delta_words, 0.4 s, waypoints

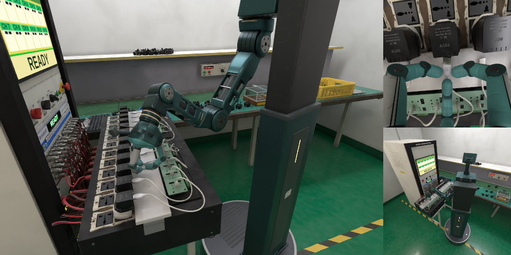R -162 380 530, -19 98 -7, 31 13 94, 17, tips 0 -17 137, 15 9 137, -13 8 136. Base. Camera 540, -1 41 91, 100 2 0

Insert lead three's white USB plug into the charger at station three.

R left 2 down 2 near 3 tipaway 0 close 3t500501499i497499498m500500500 B500500500
